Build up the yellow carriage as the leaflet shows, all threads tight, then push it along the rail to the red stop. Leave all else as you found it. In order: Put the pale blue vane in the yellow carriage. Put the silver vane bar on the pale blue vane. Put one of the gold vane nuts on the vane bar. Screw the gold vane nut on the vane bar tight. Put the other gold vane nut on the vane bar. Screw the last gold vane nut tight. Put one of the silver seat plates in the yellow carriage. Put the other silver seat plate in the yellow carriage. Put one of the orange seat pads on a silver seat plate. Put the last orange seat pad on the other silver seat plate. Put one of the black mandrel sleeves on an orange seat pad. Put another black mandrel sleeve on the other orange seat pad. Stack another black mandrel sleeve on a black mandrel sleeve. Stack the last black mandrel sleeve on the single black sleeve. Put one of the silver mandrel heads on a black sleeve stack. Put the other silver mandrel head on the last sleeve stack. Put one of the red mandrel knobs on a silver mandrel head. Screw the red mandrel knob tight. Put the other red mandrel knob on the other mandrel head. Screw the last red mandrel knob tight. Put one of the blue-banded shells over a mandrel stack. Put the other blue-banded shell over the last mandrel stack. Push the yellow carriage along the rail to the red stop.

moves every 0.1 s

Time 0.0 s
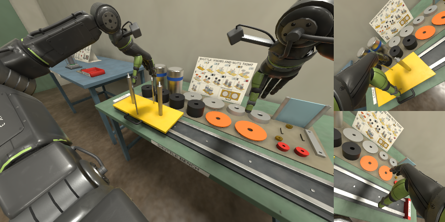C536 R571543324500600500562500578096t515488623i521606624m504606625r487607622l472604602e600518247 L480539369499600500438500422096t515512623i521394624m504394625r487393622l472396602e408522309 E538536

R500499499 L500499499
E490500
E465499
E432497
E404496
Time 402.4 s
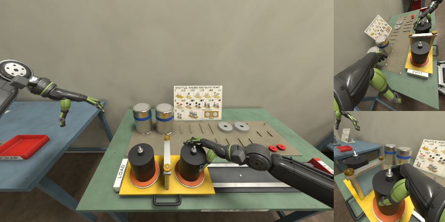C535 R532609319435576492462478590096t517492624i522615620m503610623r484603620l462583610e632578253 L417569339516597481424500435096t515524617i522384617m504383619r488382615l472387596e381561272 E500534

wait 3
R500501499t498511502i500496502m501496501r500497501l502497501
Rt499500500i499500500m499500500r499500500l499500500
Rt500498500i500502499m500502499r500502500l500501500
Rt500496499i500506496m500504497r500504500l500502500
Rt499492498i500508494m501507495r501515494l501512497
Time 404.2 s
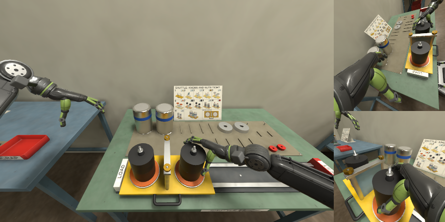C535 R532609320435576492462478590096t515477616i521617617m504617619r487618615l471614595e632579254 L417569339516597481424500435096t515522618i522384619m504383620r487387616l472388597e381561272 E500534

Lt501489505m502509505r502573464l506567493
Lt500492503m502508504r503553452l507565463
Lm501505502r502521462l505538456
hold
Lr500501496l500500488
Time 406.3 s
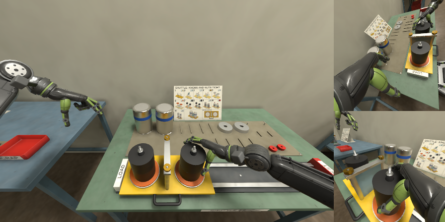C535 R532609320435576492462478590096t515477616i521617617m504617619r487618615l471614595e632579254 L417569339516597481424500435096t515512623i523394624m506393625r490460567l478461560e381561272 E500534

R500489499 L499500502500497501500t500484502i500509501m500510500
R501478499 L497502506500493502500t500482502i500512501m500513500
R502470500 L495504509500490503500t500483501i500513500m500512500
R505466501500499499500 L494505512500488504500t500488500i500511500m500512500
R517468505501496496500 L493505514501486504500t500495500i500512500m500512500
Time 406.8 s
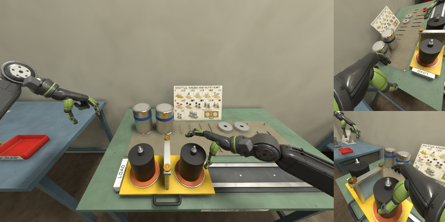C534 R534596320437577491461478589096t515477616i521617617m504617619r487618615l471614595e632575255 L415572344514598483436496423066t515491624i523411625m506410625r490460567l478461560e382561272 E500534

R529472510501493493500 L493506516501484505500t500494500i500506500m500512500
R537476513501492491500 L493506516500484505500t501493500i500502500m500501500r500500499l500500499
R540478514502491490500 L493506516500484505500t500497500i500503500m500504500
R541479514502490490500 L492506516501484505500t501495500i500505500m500503500
R541479513502490489500 L492505516501484505500t500501500i500504500m500504500l501500500
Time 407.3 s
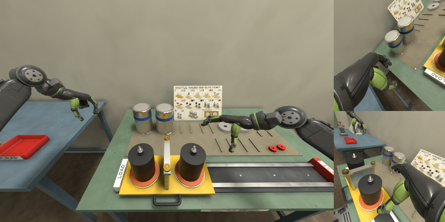C535 R556584328453587484443484581096t515477616i521617617m504617619r487618615l471614595e633569256 L410576354510599487463491407050t515485624i523419625m506419625r490460566l478461559e382561274 E500534

R541479513502491489500 L492506516501484505500t500494500i500503500m500502500l501500500
R540480514502491489500 L493506516501484505500t500502500i501500500m500499500
R540481514502490489500 L492506516500484505500m500499500
R539481513502491489500 L492506516500484505500i500499500
R534483511501492490500 L493506516501484505500
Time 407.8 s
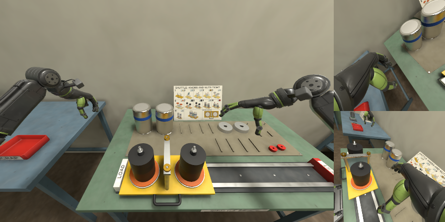C535 R579574336474595481428494569096t515477616i521617617m504617619r487618615l471614595e629566266 L405580363504599488494489401051t515486624i524420625m506419625r490460566l479461559e385560278 E500534

R529486509501493492500 L492506516501484505500
R522489507501495493500 L492506516500484505500m500501500
R515492505501497495500 L492506516500484505500
R508496502 L492506516501484505500
R502498500 L493506516501484505500
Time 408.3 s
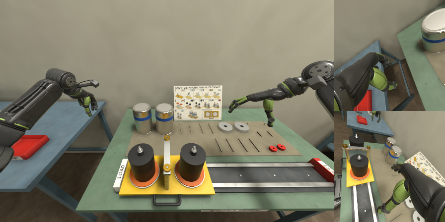C535 R588570339484597481423499564096t515477616i521617617m504617619r487618615l471614595e626563272 L400584373499599489526490404051t515486624i524420625m506420625r490460566l479461559e391560284 E500534

R500498499500500499500 L493505514500486504500
R500499499 L494504511500488503500e512496512
L495503509501491503500e509495509
L497501506501494503500
L498500502
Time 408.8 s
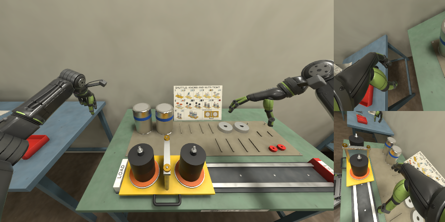C535 R588570339484597481423500564096t515477616i521617617m504617619r487618615l471614595e626562273 L398586378496599488543491410051t515486624i524420625m506420625r490460566l479461559e396558290 E500534

hold
L499499499500500500500
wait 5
R499499499 L499499498
hold
L499500499
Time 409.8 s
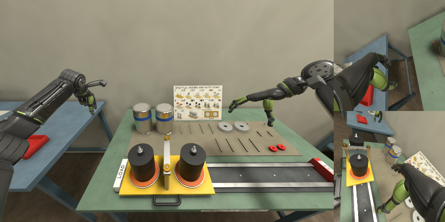C535 R588570339484597481423500564096t515477616i521617617m504617619r487618615l471614595e626562273 L397586378496599488543491410051t515486624i524420625m506420625r490460566l479461559e396558290 E500534

hold
L500499499
B501498499
B502494497
B504487494
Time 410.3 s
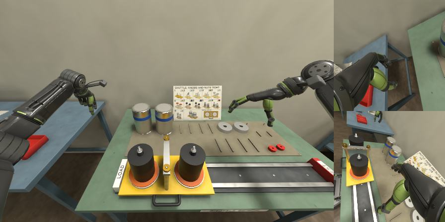C535 R588570339485597481423500564096t515477616i521617617m504617619r487618615l471614595e627562273 L397587379496599488543491410051t515486624i524420625m506420625r490460566l479461559e397558290 E500534

B506480491
B508473488
B510466484
B512461482
B514456479
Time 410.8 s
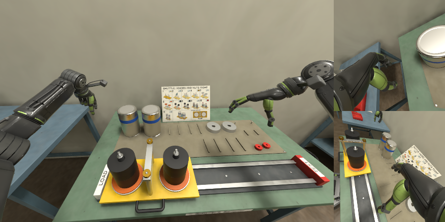C535 R588570339484597481423500564096t515477616i521617617m504617619r487618615l471614595e627562273 L398587379496599488543491410051t515486624i524420625m506420625r490460566l479461559e397558291 E500534

B515451477
B516446475
B517442474
B518439472
B519437471
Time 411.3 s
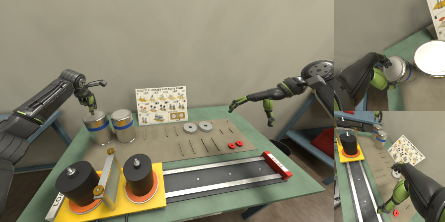C535 R588570339484597481423500564096t515477616i521617617m504617619r487618615l471614595e626562273 L397587378496599488543491410051t515486624i524420625m506420625r490460566l479461559e397558290 E500534

B519435470
B520434470
R500499498 B520434470
B519435470
B518436470
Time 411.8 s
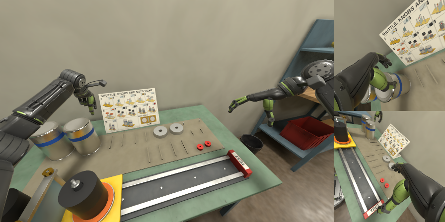C535 R588570339484597481423500564096t515477616i521617617m504617619r487618615l471614595e626562272 L397587378496599488543491410051t515486624i524420625m506420625r490460566l479461559e396558290 E500534

B518438471
B518440472
B517444474
B516448476
B514453478
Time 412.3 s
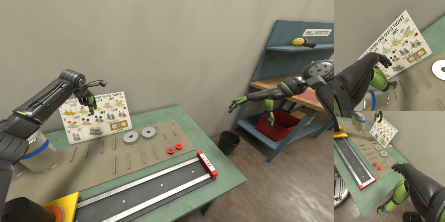C535 R587570339484597481423500564096t515477616i521617617m504617619r487618615l471614595e625562272 L397586378495599488543491410051t515486624i524420625m506420625r490460566l479461559e396558290 E500534

B513458481
B511464484
B509470486
B507476489
B506483492
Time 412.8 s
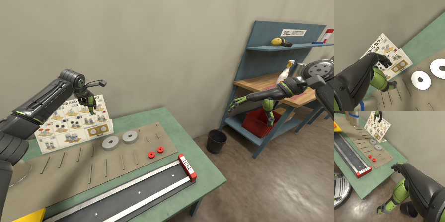C535 R587570339484597481423500564096t515477616i521617617m504617619r487618615l471614595e625562272 L396586378495599488543491410051t515486624i524420625m506420625r490460566l479461559e395558290 E500534

B504490495
hold
hold
hold
hold
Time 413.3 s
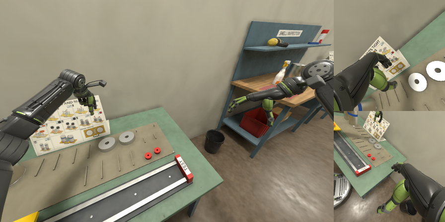C535 R587570339484597481423500564096t515477616i521617617m504617619r487618615l471614595e626562273 L397587378496599488543491410051t515486624i524420625m506420625r490460566l479461559e397558290 E500534

hold
hold
hold
hold
L499501498
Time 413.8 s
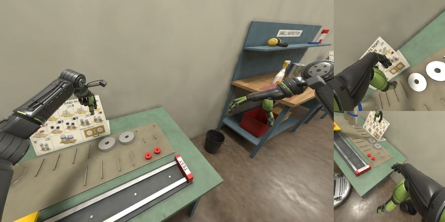C535 R588570339484597481423500564096t515477616i521617617m504617619r487618615l471614595e626562273 L397587378496599488543491410051t515486624i524420625m506420625r490460566l479461559e396558290 E500534

L499510499
L499521499
L499533499
L499542499500500499500
L500548499
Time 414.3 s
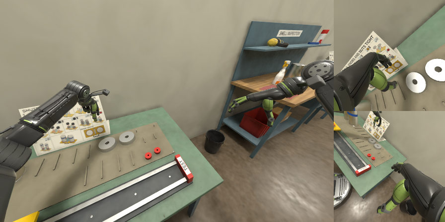C535 R588570339484597481423500564096t515477616i521617617m504617619r487618615l471614595e626562273 L397601379496599488543491410051t515486624i524420625m506420625r490460566l479461559e395565288 E500534

L500551499
L500552499
L500551499e503518496
L500546499
L500539499
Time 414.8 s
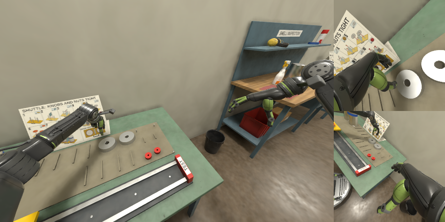C535 R588570339484597481423500564096t515477616i521617617m504617619r487618615l471614595e626562273 L396629379496599488544491410051t515486624i524420625m506420625r490460566l479461559e397576287 E500534

L501530499
L500520498
L500510499
L500503499
hold
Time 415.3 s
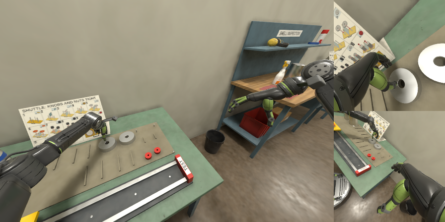C535 R588570339484597481423500564096t515477616i521617617m504617619r487618615l471614595e626562273 L397639379496599488544491411051t515486624i524420625m506420625r490460566l479461559e399580287 E500534

hold
hold
hold
L502507497501500499500
L504515495
L503519495
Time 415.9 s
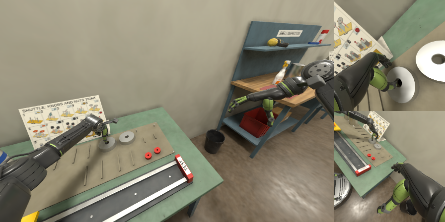C535 R588570339484597481423500564096t515477616i521617617m504617619r487618615l471614595e626562273 L397644378496599489544492410051t515486624i524420625m506420625r490460566l479461559e398582286 E500534

L502518498500501500500
L500512499
L500504499
hold
hold
hold
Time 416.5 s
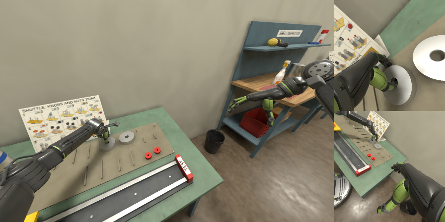C535 R588570339484597481423500564096t515477616i521617617m504617619r487618615l471614595e626562273 L398648377496599489543491410051t515486624i524420625m506420625r490460566l479461559e400584286 E500534

Lt500488500i500512500m500512500
L500499499
Lt500488500i500512500m500512500
Lt500499499i500502499m500501499
Lt501486496i499507498m500506497r500500499l500500499
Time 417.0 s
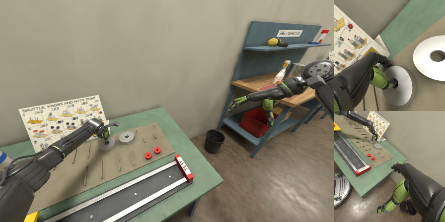C535 R588570339484597481423500564096t515477616i521617617m504617619r487618615l471614595e626562273 L398648377496599489543491410037t515480625i524427626m507428626r490460566l479461559e400584286 E500534

Lt502472491i498513496m499512495r500500497l500500497
Lt503464487i498519495m499517494
Lm499517494r500500497l501499497
Lt503465488i498520495m500518494r500500497l501499498
Lt503465487m500518493l501499498
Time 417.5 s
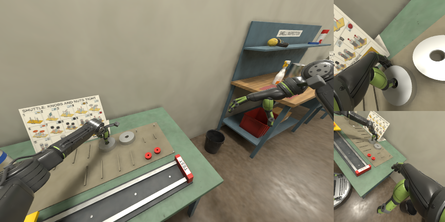C535 R588570339484597481423500564096t515477616i521617617m504617619r487618615l471614595e626562273 L398648377496599489543492410034t516478624i524428625m506429625r490460562l479460555e400584286 E500534

Lr500500497l500500498
hold
Lr500499497l500500498
R494500498500501501500t500499500i500501500m500501500r500501500l500501499 L500493499
R484501497499504502500 L501484498
R474503496498506504500 L506473495500497500500r500499498l500499498
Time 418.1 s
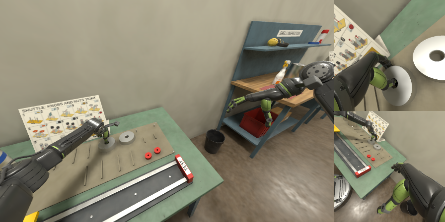C535 R584570339482596481425500566096t515476616i521618617m504618619r487619615l472614595e626563272 L398646377496599489543492410034t515478624i524429626m507429625r490459558l479460552e399583285 E500534

R465505495498509506500 L514466488500492500500
R457506494497511507500 L523463481500488499500e492488498
R453507493497511508500 L530464477500485499500e495489500
R450507493497512508500 L534465475499483499500r500498499l500499500e500492503
R450508494497512508500 L535467473499482499500e505494508
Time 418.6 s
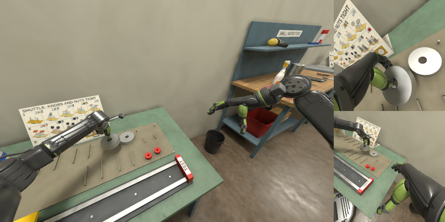C535 R560574336467592481440495580096t515476616i521618617m504618619r487619615l472614595e626568271 L411629367499599489563492422034t515478624i524429626m507429625r490458556l478459551e395579284 E500534

R450507494497512509500 L535466474499482499500e508494510
R450508493497512509500 L535466474499483499500e512496513
R449508493497513509500 L535465473499483499500e514492516
R449507493496513508500 L535466473498482499500e515486518
R450507493496512508500 L535467474498483499500e513466520
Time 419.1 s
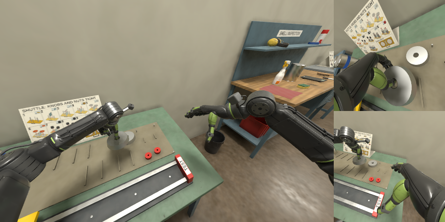C535 R531579333449585485461493592096t515476616i521618617m504618619r487619615l472614595e621573277 L431612354503599490585492447034t515478624i524429626m507429625r490457556l478458551e400574290 E500534

R453507494497511508500 L533468475499484500500e509444518
R454507494497512508500 L531468475499483500500
R452507493497512508500 L532467473498482499500e519438513
R452507493497512508500 L533466473498482499500t505464487e524437510
R457507494497511507500 L533466473499482499500e528445507
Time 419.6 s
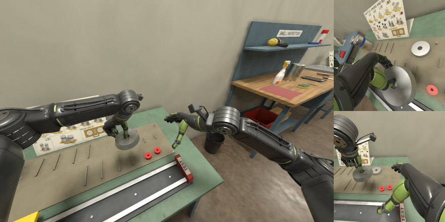C535 R504583331435576493483494598096t515476616i521618617m504618619r487619615l472614595e606581289 L449596340506599490597492476034t515478624i524429626m507429625r490457556l478458551e408544297 E500534

R464506494498509506500 L533468474499483499500e529455504
R473504495499507504500 L530470477499484499500e527463502
R483502497499504503500 L525474481499487499500e523470500
R492500498499502501500 L519480485500490499500e519475498
L513486490500493499500e513482497
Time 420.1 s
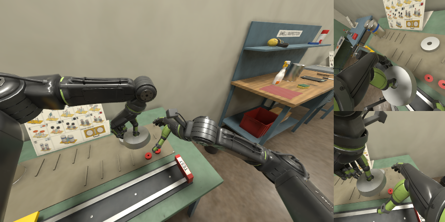C535 R491585329429571499494497600096t515476616i521618617m504618619r487619615l472614595e594586295 L464583329508599492600492502034t515478624i524429626m507429625r490457556l478458551e421525298 E500534

L506492495e507491498
Le502497499
hold
hold
B500501501
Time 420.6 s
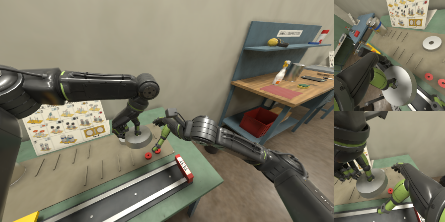C535 R491585329429571499495497600096t515476616i521618617m504618619r487619615l472614595e594586295 L466581328509599492600491505034t515478624i524429626m507429625r490457556l478458551e423522297 E500534

B500503508
B500506518
B500510529
B500514538
R497499499 B500518547
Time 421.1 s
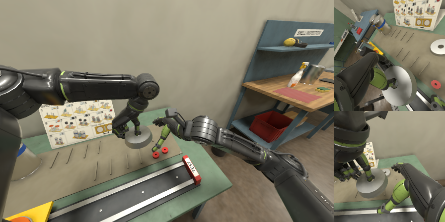C535 R490585329429571499495497600096t515476616i521618617m504618619r487619615l472614595e593586295 L465581328509599492600492505034t515478624i524429626m507429625r490457556l478458551e422522297 E500534

B500521556
B499523563
B499525568
L500496497500500499500 B499527573
B499528577
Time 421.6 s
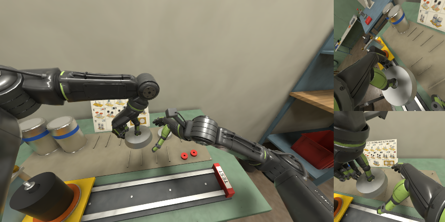C535 R491585329429571499495497600096t515476616i521618617m504618619r487619615l472614595e594586295 L466581328509599492600491505034t515478624i524429626m507429625r490457556l478458551e422522297 E500534

B498528578
B498528578
B499528577
B499527574
B499526570
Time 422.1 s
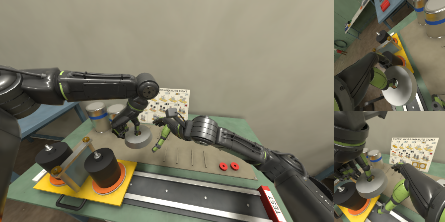C535 R491585329430571498495497600096t515476616i521618617m504618619r487619615l472614595e594586295 L466581328509599492599491505034t515478624i524429626m507429625r490457556l478458551e422522297 E500534

Lt505464486 B499524565
B500521559
B500518550
B500515541
B500512532
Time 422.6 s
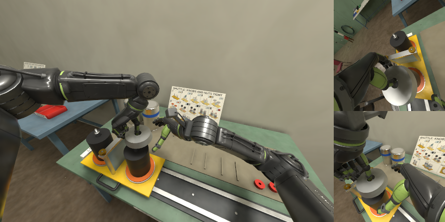C535 R491585329430571499495497600096t515476616i521618617m504618619r487619615l472614595e595586295 L466581328510599492599491505034t516478624i524428626m507429625r490457556l478458551e423522297 E500534

B500509523
B500504512
hold
hold
hold
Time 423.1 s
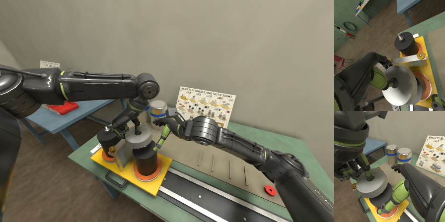C535 R491585329430571499495497600096t515476616i521618617m504618619r487619615l472614595e594586295 L466581328509599492599491505034t516478624i524428626m507429625r490457556l478458551e423522297 E500534

hold
hold
R498505497 L505503496e507497501
R498512495 L512509494e514492501
R499516494500500499500 L512511495501500500500e515491501
